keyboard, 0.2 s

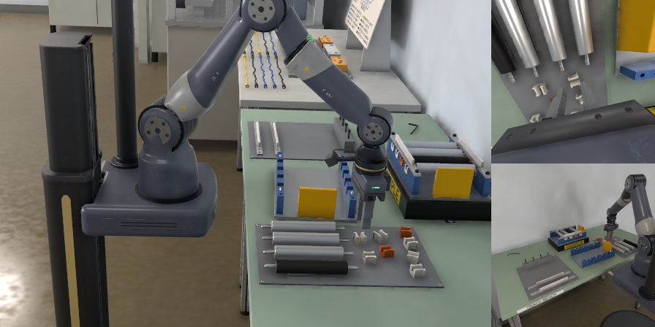R 291 695 1306, 0 100 0, -9 0 100, 30. Base. Camera 756, 2 40 92, 100 -4 0

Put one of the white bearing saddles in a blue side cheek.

> d1 f8
